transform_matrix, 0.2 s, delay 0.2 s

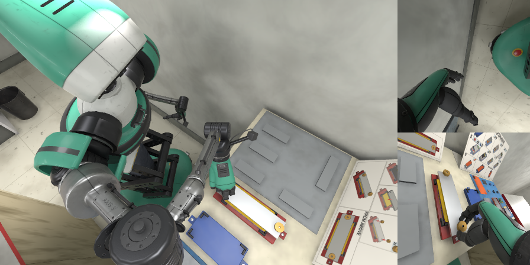R 427 -155 916, 0 0 -100, 27 -96 0, 24, tips 14 27 124, 24 66 125, 5 66 126, -10 43 57, -22 42 50. L 96 308 605, -80 -2 -60, -51 -51 69, 96, tips 15 12 123, 21 -106 124, 4 -106 125, -13 -107 122, -28 -104 102. Base. Camera 385 -340 1574, -10 50 -86, 99 13 -4
right matrix: 0.962 0.273 -0.003 0.427 0.273 -0.962 -0.002 -0.155 -0.003 0.001 -1.000 0.916; gripper: 0.024; thumb: 0.014 0.027 0.124; index: 0.024 0.066 0.125; middle: 0.005 0.066 0.126; ring: -0.010 0.043 0.057; little: -0.022 0.042 0.050
left matrix: 0.316 -0.510 -0.800 0.096 -0.862 -0.507 -0.017 0.308 -0.397 0.695 -0.600 0.605; gripper: 0.096; thumb: 0.015 0.012 0.123; index: 0.021 -0.106 0.124; middle: 0.004 -0.106 0.125; ring: -0.013 -0.107 0.122; little: -0.028 -0.104 0.102
base: 0.000 0.000 0.000

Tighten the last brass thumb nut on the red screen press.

right matrix: 0.431 0.902 0.000 0.428 0.902 -0.431 0.001 -0.156 0.001 0.000 -1.000 0.916; gripper: 0.036; thumb: 0.014 0.021 0.124; index: 0.024 0.071 0.125; middle: 0.006 0.072 0.126; ring: -0.010 0.042 0.061; little: -0.022 0.041 0.053
